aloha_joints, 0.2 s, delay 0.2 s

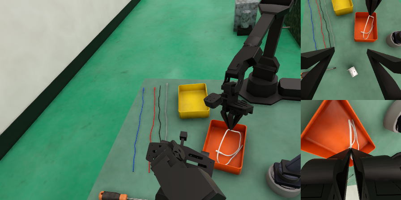R joints 65 -6 124 17 41 7, 180 -119 105, -2 42 -91, -73 62 30, 2. L joints 47 -8 103 27 59 124, 283 118 243, 2 -59 -81, -100 5 -7, 66. Camera 186 405 728, 37 -66 -66, -92 -34 -18
[0.815, -0.133, 1.790, 0.471, 1.029, 2.157, 1.00, 1.134, -0.099, 2.163, 0.304, 0.715, 0.119, 0.03]

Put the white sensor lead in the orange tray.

[0.815, -0.133, 1.790, 0.471, 1.029, 2.157, 1.00, 1.157, -0.015, 2.212, 0.250, 0.604, 0.405, 0.00]
